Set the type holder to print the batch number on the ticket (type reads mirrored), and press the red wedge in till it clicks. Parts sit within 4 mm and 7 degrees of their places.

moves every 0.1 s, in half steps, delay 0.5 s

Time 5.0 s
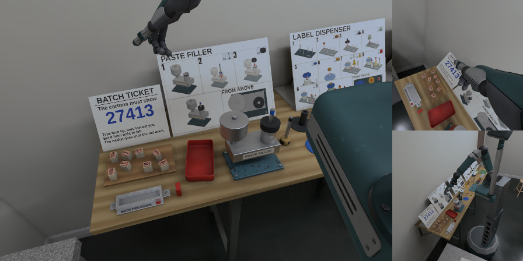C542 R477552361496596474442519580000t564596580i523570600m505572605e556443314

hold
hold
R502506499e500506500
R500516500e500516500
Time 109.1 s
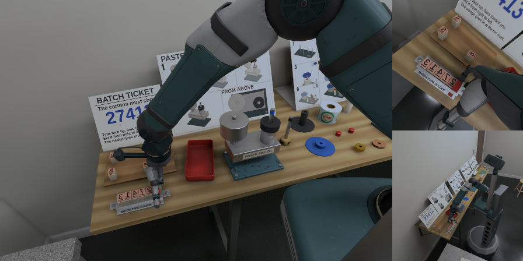C542 R462637336501583444483556581058t515487623i524581598m505540564e529516318

R500482504546444541500
R499484503550448539500
R499486503553452536500
R499488503553458533500
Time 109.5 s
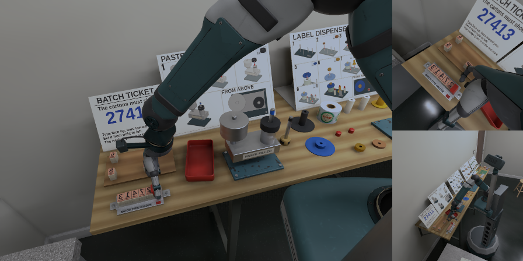C542 R462627337497589455455539580058t515487623i524581598m505540564e538508314

R501490502545468526500
R500492500532480517500
R498496501516490510500
hold
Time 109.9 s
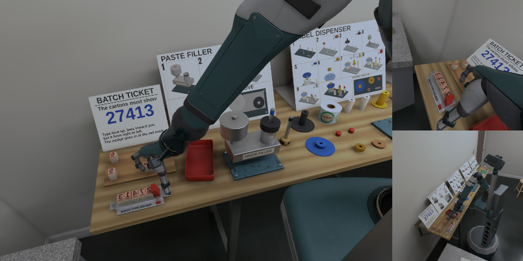C542 R461624339483597485422496562059t515487623i524581598m505540564e543504312

hold
hold
Rt505503501i500502502m500500501
Rt533524502i500516511m500497515
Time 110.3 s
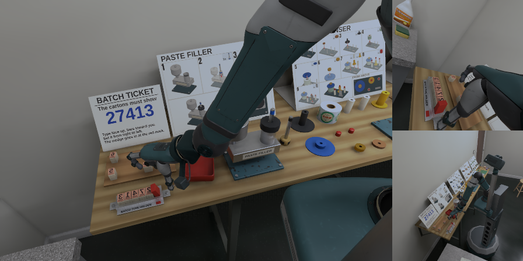C542 R461622341471595505415472544059t515487623i524581598m505540564e543504312

Rt556554490i502540511m500520551
Rt552580469i502549502m499575558
Rt516588454i502543488m499608524
Rt487566461i501523487m499587492
hold
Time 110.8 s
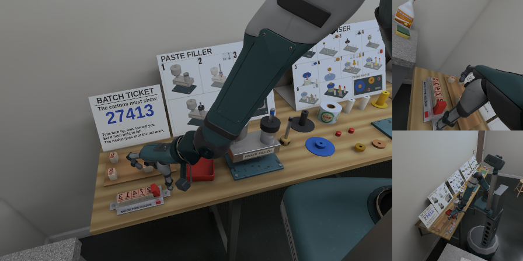C542 R460622341471595505415471544055t526493625i524585603m505539568e543504312

Rt488509496i499499502m500509493
Rt495495506i493477519m499481510
Rt492480512i490445530m499433513
R502500499t482467511i493420522m501406481
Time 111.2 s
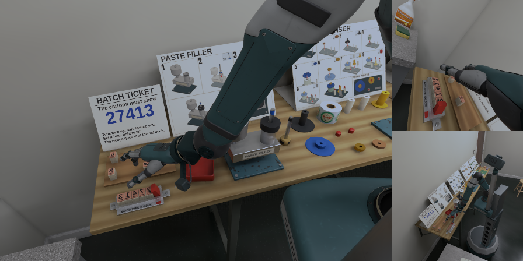C542 R460622341471595505415471544034t573589582i526640600m504636616e543504312

Rt471458500i498430507m503425455
Rt472464493i501459497m502466454
Rt481477495i500487497
Rt490491495i499499500
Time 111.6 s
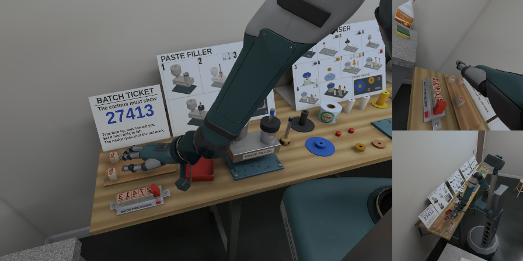C542 R460622341470595505415471544011t557593584i520619618m503618623e543504312

Rt496496498
R507510501t498497498i500497499
R524532503500502500500i501495499
R531552504t499498499
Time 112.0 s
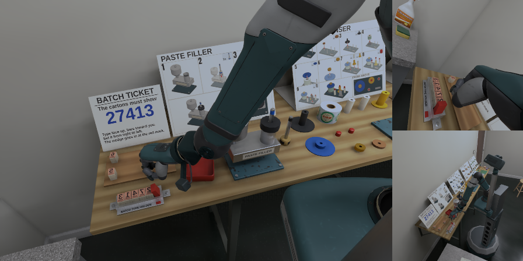C542 R461622340470595505415471544000t526549583i517551625m506544576e543504312

R526566502500502500500
R514562501
R505548502
R500528500
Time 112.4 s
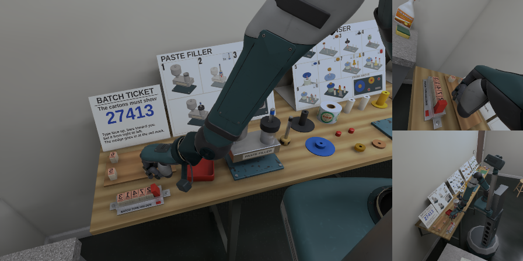C542 R462625341470595506415471545000t522545581i517550625m506544575e541505312

R497514499
R495506498
R493502499
R493500499500498500500
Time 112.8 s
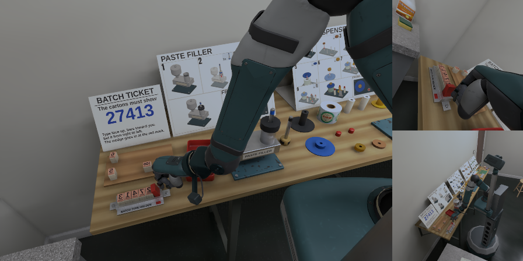C542 R466637341471595506416471546000t521544580i518548625m506544575e534512316

hold
hold
hold
R499498498
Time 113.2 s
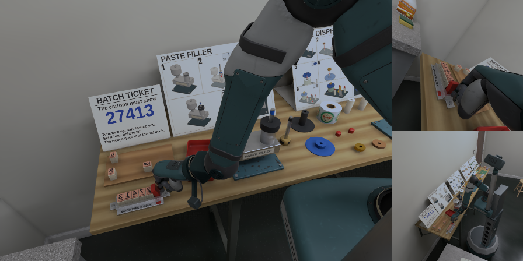C542 R465639341471595506416471546000t521544580i518548625m506544575e532514317

R497500499
R497500499i500499500
Ri499501500
hold
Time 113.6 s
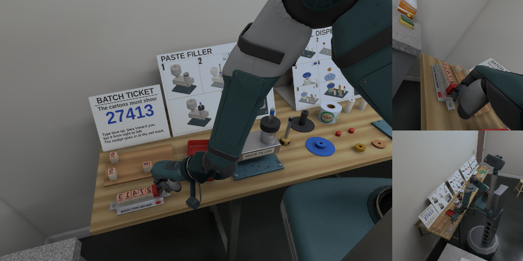C542 R464639341471595506416471545000t521544580i518548625m506544575e532514317

hold
Ri500502501
Ri500502501
hold
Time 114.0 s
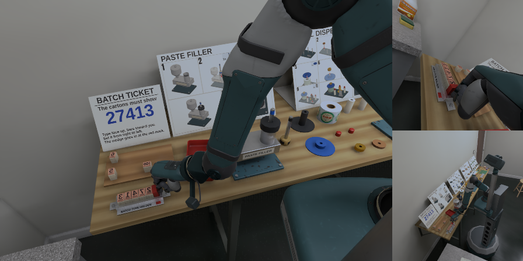C542 R464639341471595506415471545000t521544580i517546624m506544575e532514317

R501490502i499502501
R503468501
R500454500i499502501
R486464499
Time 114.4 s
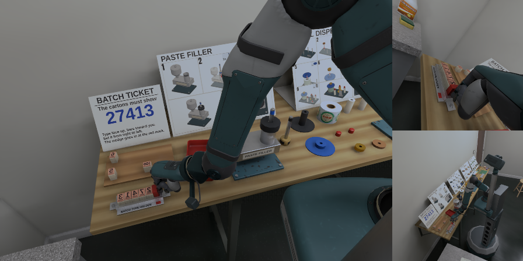C542 R464639341471595506415471545000t521544580i518546624m506544575e532514317

R474482498500498500500i500501500
R479494500
hold
Ri500498500
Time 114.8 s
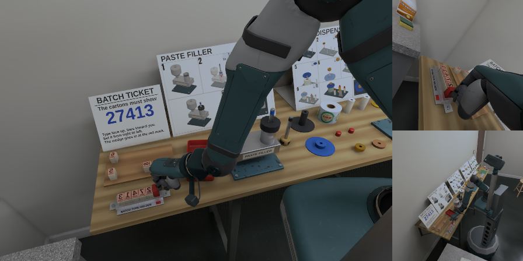C542 R464633341470595506416471545000t521544580i517547624m506544575e536510315

hold
Ri500499500
Ri500501500
R502502499
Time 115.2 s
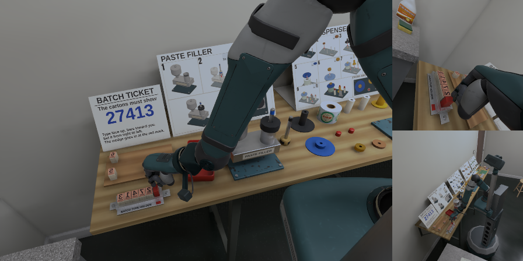C542 R460631341471595505415471544000t521544580i517548624m506544575e536509314

R502510499
R503516501i500502501
R503516501i500502501
R502514499
